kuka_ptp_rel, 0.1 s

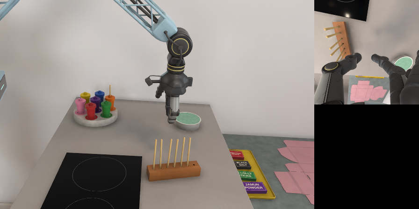R joints 14 39 4 90 3 51 -95, 785 -118 200, 1 9 -100, 13 99 9, 25, tips 0 -25 176, 30 124 157, 0 23 178, -30 122 159. Torso joints 662. Camera 452 -1009 687, 27 86 -43, 96 -27 7

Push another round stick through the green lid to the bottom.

PTP_REL {A1 1.16, A2 1.48, A3 -0.10, A4 -2.82, A5 -0.30, A6 1.67, A7 -1.09}
GRIP(24.9)
